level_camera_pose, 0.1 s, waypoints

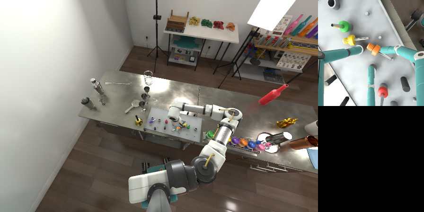R 173 1061 393, 25 97 5, -94 25 -23, 46, tips 0 -29 199, 25 15 199, -25 15 199. Base. Camera 1149, 0 87 50, 100 0 0
R543765348525597505406525477046t500500500i500500500m500500500 B500500500

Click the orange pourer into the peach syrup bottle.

R543767348524597505406525477046i500501500 B500501500
